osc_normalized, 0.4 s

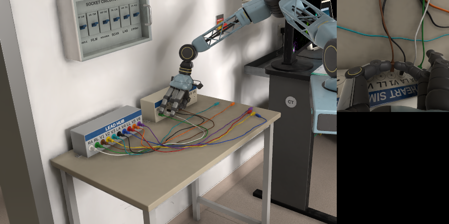R 755 -305 35, 17 24 -96, 29 92 28, 4, tips 0 -16 157, 30 95 176, 0 12 160, -30 95 176. Base. Camera 260 1490 799, 27 -88 -38, -96 -27 -6

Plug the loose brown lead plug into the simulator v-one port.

[0.053, -0.021, -0.003, 0.000, 0.000, 0.000, 1.00, 0.000, 0.000, 0.000, 0.000, 0.000, 0.000, 0.000, 0.000, 0.000, 0.000, 0.000, 0.000, 0.000, 0.000, 0.000]
